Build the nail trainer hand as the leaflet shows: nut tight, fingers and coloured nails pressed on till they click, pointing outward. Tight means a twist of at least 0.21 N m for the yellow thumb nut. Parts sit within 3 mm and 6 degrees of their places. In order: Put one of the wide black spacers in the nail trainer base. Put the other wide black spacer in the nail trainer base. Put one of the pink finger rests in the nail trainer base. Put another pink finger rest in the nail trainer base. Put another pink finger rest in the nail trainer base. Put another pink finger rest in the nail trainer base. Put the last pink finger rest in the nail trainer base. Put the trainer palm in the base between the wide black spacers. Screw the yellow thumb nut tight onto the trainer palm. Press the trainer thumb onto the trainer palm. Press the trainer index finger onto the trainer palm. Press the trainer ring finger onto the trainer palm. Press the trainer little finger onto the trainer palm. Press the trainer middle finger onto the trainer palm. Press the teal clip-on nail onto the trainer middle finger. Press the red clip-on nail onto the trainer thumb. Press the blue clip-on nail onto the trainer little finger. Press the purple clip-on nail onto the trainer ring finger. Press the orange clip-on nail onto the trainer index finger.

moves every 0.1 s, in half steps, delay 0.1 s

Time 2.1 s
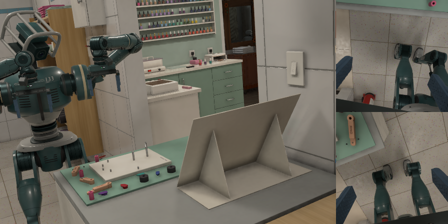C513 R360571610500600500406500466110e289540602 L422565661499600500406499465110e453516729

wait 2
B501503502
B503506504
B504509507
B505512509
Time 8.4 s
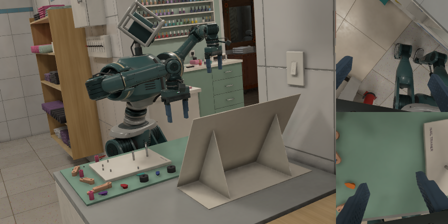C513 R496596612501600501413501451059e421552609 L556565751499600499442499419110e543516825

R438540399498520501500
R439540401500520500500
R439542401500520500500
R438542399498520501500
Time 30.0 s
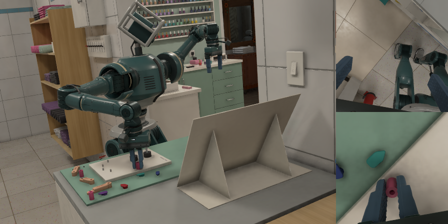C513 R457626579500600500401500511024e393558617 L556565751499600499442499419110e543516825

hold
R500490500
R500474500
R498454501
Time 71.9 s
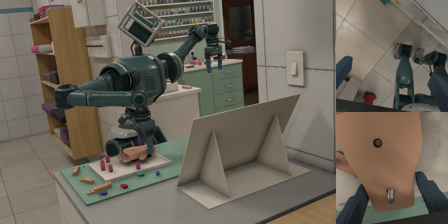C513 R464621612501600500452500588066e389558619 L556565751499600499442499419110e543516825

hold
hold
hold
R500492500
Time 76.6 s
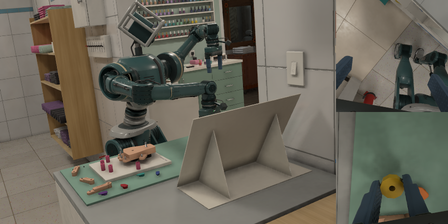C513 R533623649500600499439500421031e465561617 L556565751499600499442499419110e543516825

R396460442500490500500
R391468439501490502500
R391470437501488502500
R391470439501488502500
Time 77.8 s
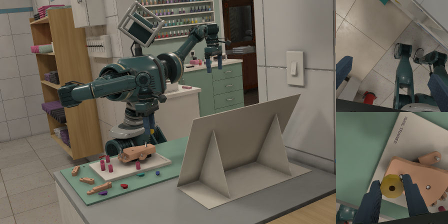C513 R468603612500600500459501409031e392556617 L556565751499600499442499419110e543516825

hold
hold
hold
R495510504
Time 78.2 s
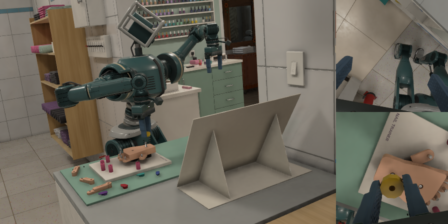C513 R466604611500600500459500409031e391557618 L556565751499600499442499419110e543516825

R489520505
R491526505
R494526502
R498524501
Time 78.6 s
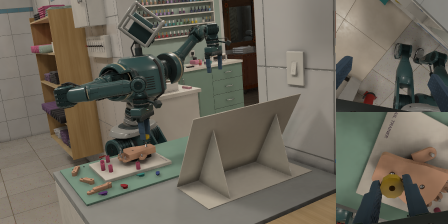C513 R464609612500600500459500409031e389557619 L556565751499600499441499419110e543516825

R500518500
hold
hold
hold
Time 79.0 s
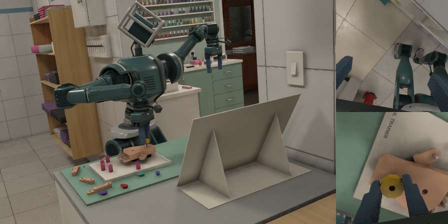C513 R464612612500600500459500409031e389557619 L556565751499600499441499419110e543516825

R500506500
R500510500
R500514500
R500512500500508500500
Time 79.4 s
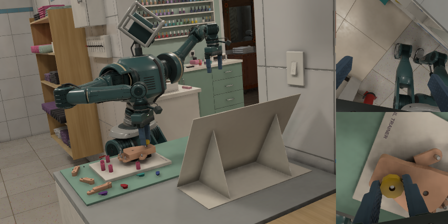C513 R464614612500600500459500409031e389558619 L556565751499600499441499419110e543516825

R500508500500546500500
R502504499500588500500
R502504499500610500500
R502504499499612498500
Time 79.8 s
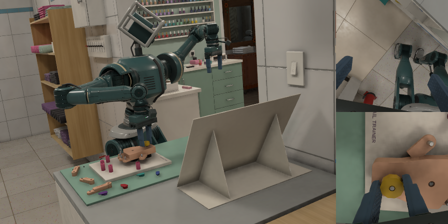C513 R464614612500600500417500444031e389558619 L556565751499600499441499419110e543516825

R502504499499612498500
R502504501499614498500
R502504501499614498500
R502504501499614498500
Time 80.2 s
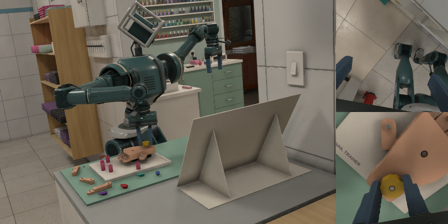C513 R464614612500600500403500524031e389558619 L556565751499600499441499419110e543516825

R502504501499614498500
R502504501499612498500e500494500
R502504501498612499500
R504504501498614499500
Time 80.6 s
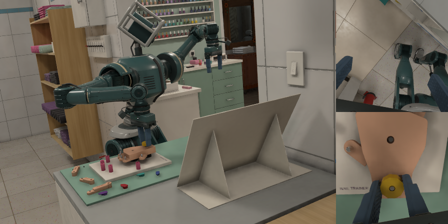C513 R464614612499600500454499589031e389557619 L556565751499600499442499419110e543516825

R504504501498614499500
R504504499498614499500
R504504499498614499500
R504504499498614499500
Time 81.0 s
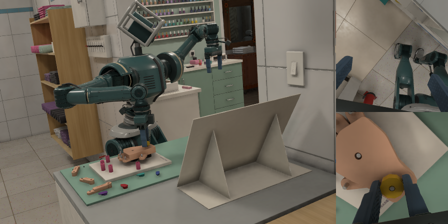C513 R464614612499600501536499593031e389557619 L556565751499600499442499419110e543516825

R504504499498614499500
R504504499498614499500
R504504499498614501500
R504504499498614501500
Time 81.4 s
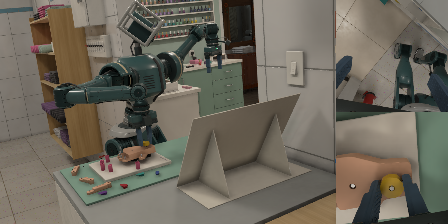C513 R464614612500600501594499535031e389557619 L556565751499600499442499419110e543516825

R504504499498614501500
R501504498498614501500
R501504498498612501500
R501504498498614501500
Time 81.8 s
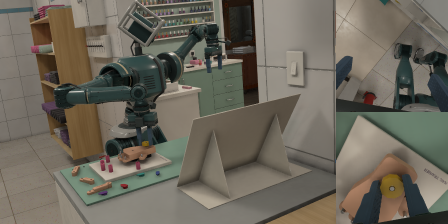C513 R464614612501600501589500454031e389557619 L556565751499600499442499419110e543516825

R501504498498614501500
R502504499500606500500
R502504499500568500500
R502504499500524500510
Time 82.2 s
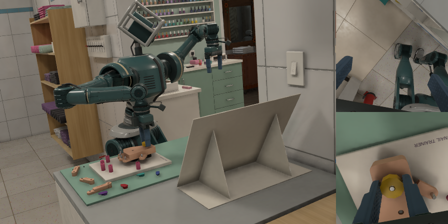C513 R464615612500600500537500407031e389558619 L556565751499600499442499419110e543516825

hold
hold
hold
R500500500500492500500
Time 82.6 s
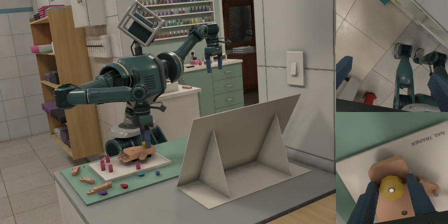C513 R464615612500600501536500407041e389558619 L556565751499600499442499419110e543516825

R500500500500454500500
R500498500500412500500
R500498500500392500500
R500500500500388500500
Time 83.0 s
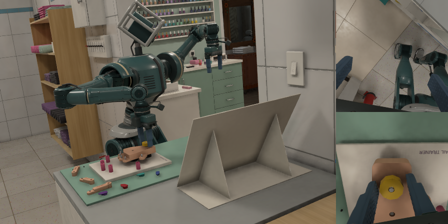C513 R464615612500600501579500439041e389558619 L556565751499600499442499419110e543516825

R500500500500388500500
R500500500500388500500
R500500500500388500500
R500500500500388500500
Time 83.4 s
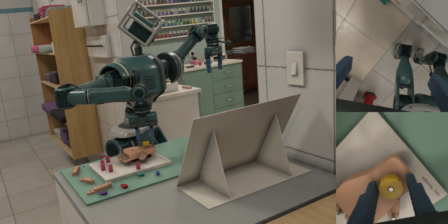C513 R464615612500600501598500519041e389558619 L556565751499600499442499419110e543516825

R500500500500388500500
R500500500500386500500
R499500498500388500500
R499500498500388500500
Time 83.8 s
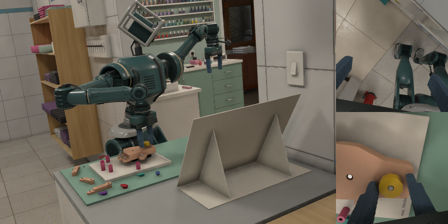C513 R464615612500600501559499580041e389558619 L556565751499600499442499419110e543516825

R500500500500388500500
R498500501500388500500
R500500500500388500500
R500500500500388500500e499498498
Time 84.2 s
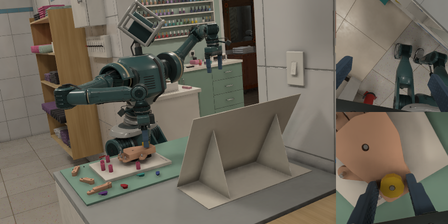C513 R464615612500600500469500595041e389558619 L556565751499600499442499419110e543516825

R500500500500388500500
R500500500500388500500
R500500500500386500500
R500500500501388502500
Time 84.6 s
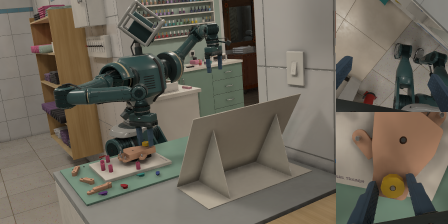C513 R464615612500600500408500540041e389558619 L556565751499600499442499419110e543516825

R500498500501388502500
R500498500500388500500
R500500500500388500500
R500500500500388500500
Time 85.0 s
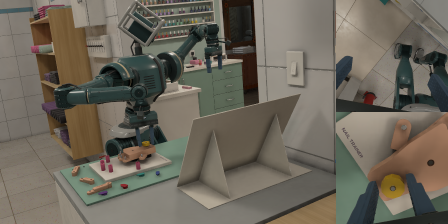C513 R464615612500600500409500458041e389558619 L556565751499600499442499419110e543516825

R500500500500388500500
R500500500500396500460
R501500502500434500500
R500500500500476500500
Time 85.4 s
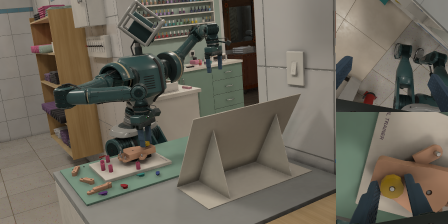C513 R464615612501600500458500409031e389558619 L556565751499600499442499419110e543516825

hold
hold
hold
R500500500500548500500
R500500500500594500500
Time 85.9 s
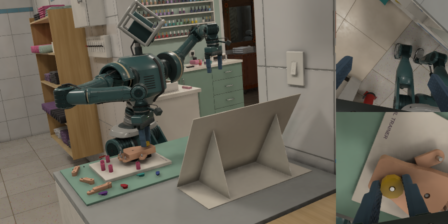C513 R464615612501600500447500415031e389558619 L556565751499600499442499419110e543516825

R500500500500610500500
R501500502500612500500
R501500502500612500500
R501500502500612500500
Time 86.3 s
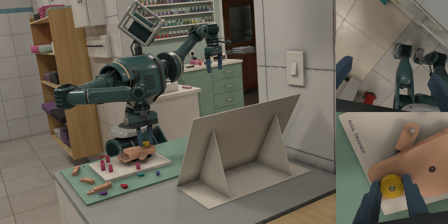C513 R464615612500600500402500482031e389558619 L556565751499600500441499419110e543516825

R502500501500614500500
R502500501500612500500
R502500501499612498500
R502500501499612498500
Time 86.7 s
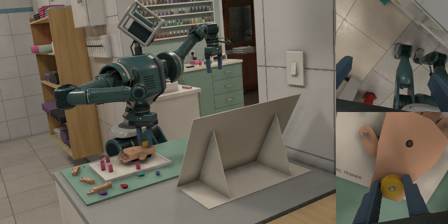C513 R464615612500600500415500553031e389558619 L556565751499600500441499419110e543516825

R502500501500612500500
R504502501499612498500
R504502501498614499500
R504502501498612499500
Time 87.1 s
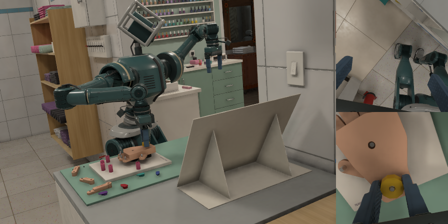C513 R464615612499600501495499600031e389558619 L556565751499600499441499419110e543516825

R504502499498612499500
R504502499498612499500
R504502499498612499500
R504502499498612499500
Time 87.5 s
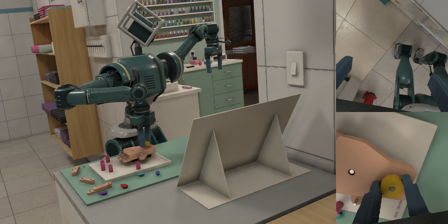C513 R464615612500600501571499570031e389558619 L556565751499600499442499419110e543516825

R504502499498612499500
R503502497498612501500
R503502497498612501500
R503502497498614501500
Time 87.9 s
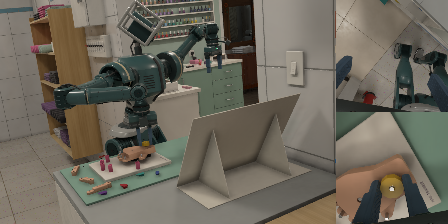C513 R464615612500600501600500494031e389558619 L556565751499600499442499419110e543516825

R501502498498614501500
R501502498498612501500
R501502498498612501500
R501502498498606501500
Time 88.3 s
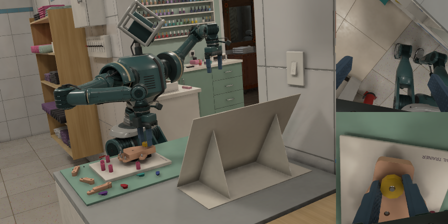C513 R464615612501600501569500428031e389558619 L556565751499600499442499419110e543516825

R501502498500566500500
R499502498500524500510
hold
hold
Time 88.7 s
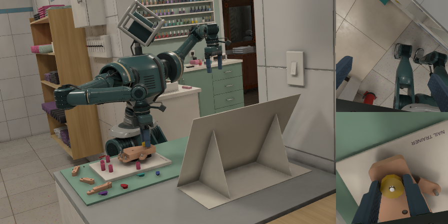C513 R464615612500600501535500406037e389558619 L556565751499600499442499419110e543516825

hold
R500498500500492500500
R500498500500452500500
R502500499500410500500
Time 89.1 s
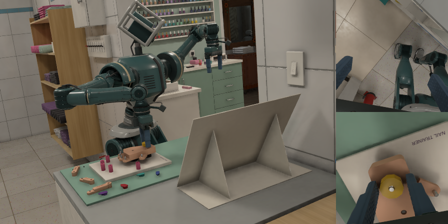C513 R464615612500600501549500413041e389558619 L556565751499600499442499419110e543516825

R500500500500392500500
R500500500500388500500
R500500500500388500500
R500500500500388500500
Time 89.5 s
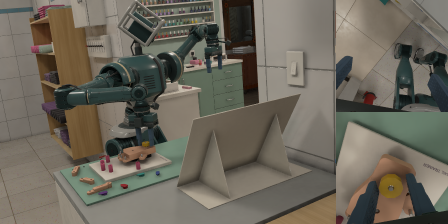C513 R464615612501600501597500477041e389559619 L556565751499600499442499419110e543516825

R500500500500388500500
R500500500500388500500
R500500500500388500500
R500500500500388500500
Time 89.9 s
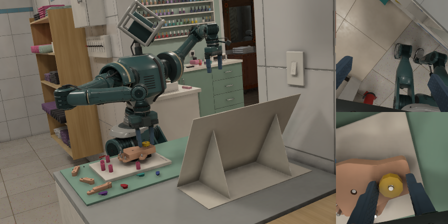C513 R464615612500600501587499549041e389559619 L556565751499600499442499419110e543516825

R500500500500388500500
R500500500500388500500
R500500500500388500500
R500500500500388500500
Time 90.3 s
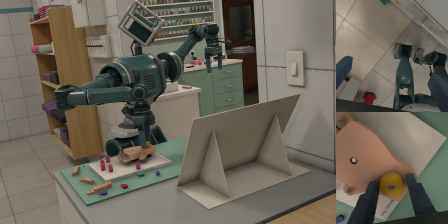C513 R464615612500600501511499599041e389559619 L556565751499600499442499419110e543516825

R500500500500388500500
R500500500500388500500
R500500500500388500500
R500500500500388500500
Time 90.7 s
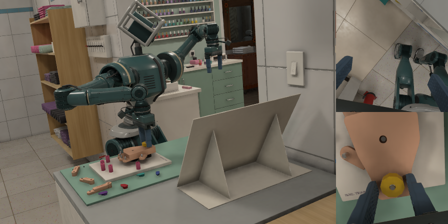C513 R464615612500600500433500574041e389559619 L556565751499600499442499419110e543516825

R500500500498388501500
R500500500498388501500e499496498
R500500500501388502500
R500500500501386502500
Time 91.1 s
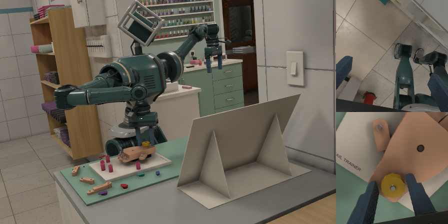C513 R464615612500600500400500499041e389558619 L556565751499600499442499419110e543515825

R500502500500388500500
R500500500500388500500
R500500500501388502500
R500500500501396502460
